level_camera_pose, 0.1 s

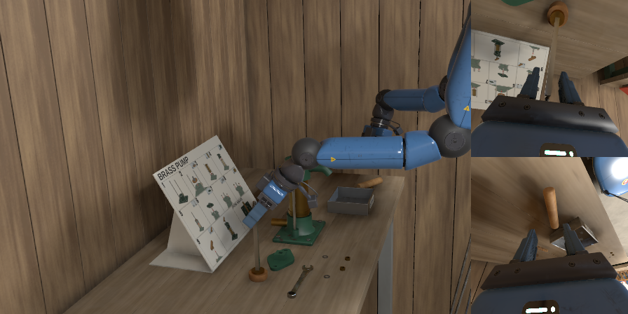R 435 613 1994, -31 92 -21, 56 0 -83, 51. L 9 551 1372, -61 76 20, -31 0 -95, 40. Base. Camera 1497, -2 27 96, 100 6 0
R609653748469592479556500417051 L502638593439576520469500405040 B500500500

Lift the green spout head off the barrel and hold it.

L502637593
